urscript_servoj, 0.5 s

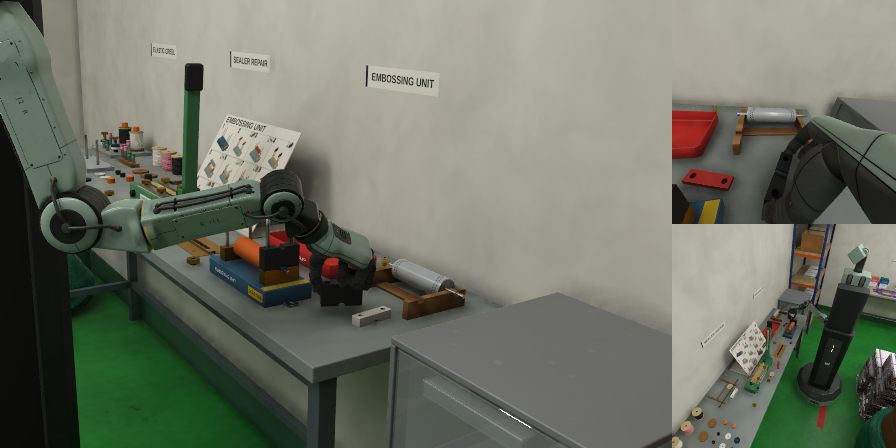R joints -58 10 94 25 -68 2, 273 545 58, -37 20 -91, 46 89 1, 48, tips 19 10 149, 21 102 150, 8 53 78, -13 50 70. Torso joints 688. Base. Camera 1340 -215 534, -79 55 -26, 56 83 3
servoj([-1.0135, 0.1808, 1.6419, 0.4314, -1.1828, 0.0326])
rq_move(148)
set_thumb([0.019, 0.010, 0.149])
set_index([0.021, 0.102, 0.150])
set_middle([0.008, 0.053, 0.078])
set_ring([-0.013, 0.050, 0.070])
set_torso([0.688])
set_base([0.000, 0.000, 0.0000])

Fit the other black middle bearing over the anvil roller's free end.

servoj([-1.1072, 0.2551, 1.8007, 0.4098, -1.3741, 0.1237])
rq_move(180)
set_thumb([0.022, 0.052, 0.141])
set_index([0.025, 0.059, 0.141])
set_middle([0.008, 0.053, 0.076])
set_ring([-0.013, 0.051, 0.067])
set_base([0.000, 0.000, -0.0002])
